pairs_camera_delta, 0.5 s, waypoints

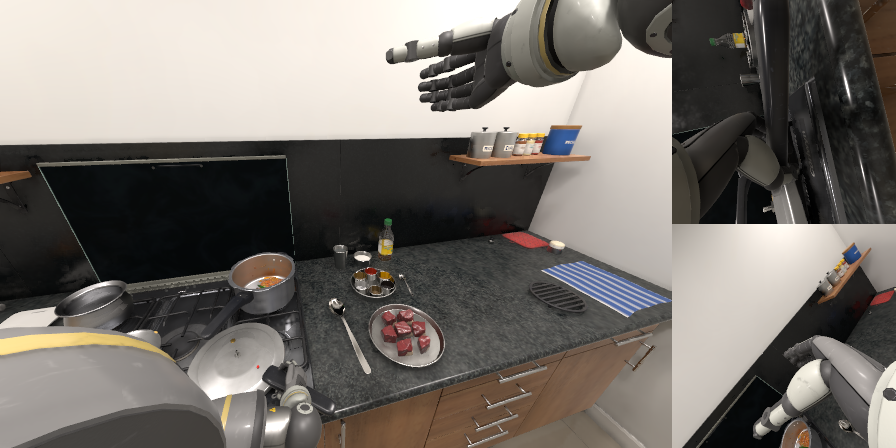R 90 -180 259, -79 -19 59, 62 -26 74, 81, tips 13 -10 103, 18 89 104, 3 90 105, -11 90 102, -24 88 86. L -142 426 593, -72 43 55, -40 39 -83, 18, tips 14 -24 103, 18 -50 104, 3 -59 105, -11 -67 102, -23 -56 92. Camera 664, 0 -91 -41

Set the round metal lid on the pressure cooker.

R: position x=+0 y=+0 z=+0 rotation rx=-0.1 ry=+0.1 rz=+0.1 | L: position x=-2 y=-18 z=-8 rotation rx=-0.3 ry=-1.6 rz=+4.5 grip=-18 thumb thumb_x=+1 thumb_y=-22 thumb_z=-8 index index_x=-1 index_y=+14 index_z=-4 middle middle_x=+0 middle_y=+8 middle_z=-2 ring ring_x=+1 ring_y=+7 ring_z=-1 little little_x=+0 little_y=+3 little_z=+0
